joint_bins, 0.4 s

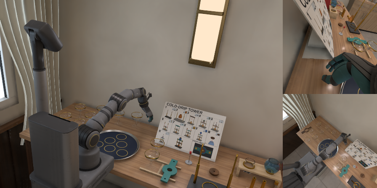R joints 10 58 15 48 -36 71 138, 655 -92 139, 47 16 -87, -46 -80 -39, 20, tips 12 23 104, 18 56 106, 3 55 105. Torso joints 518. Base. Camera -786 -647 977, 84 37 -39, 43 -90 8

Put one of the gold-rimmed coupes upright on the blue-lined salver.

116 131 128 130 118 102 118 64 128 128 128 128 128 128 128 128 128 128 128 128 128
